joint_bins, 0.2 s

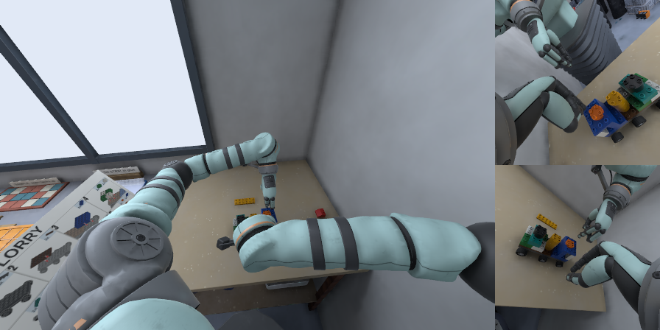R joints 100 1 -85 103 84 -105 140, 298 187 170, 0 0 -100, 94 35 0, 0, tips 13 31 105, 14 47 106, 5 36 62. L joints 47 59 -36 94 151 -124 -48, 407 254 153, 0 0 -100, 67 74 0, 0, tips 18 -37 67, 14 -40 104, 5 -37 62. Torso joints 283. Base. Head 40 35. Camera 106 59 623, 58 52 -63, 64 -77 -5

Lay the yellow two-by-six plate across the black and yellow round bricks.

128 128 128 128 128 128 128 0 128 128 128 128 128 128 128 128 128 128 128 128 128 128 128 128 0 127 129 131 128 125 129 128 128 128 128 128 128 128 128 128
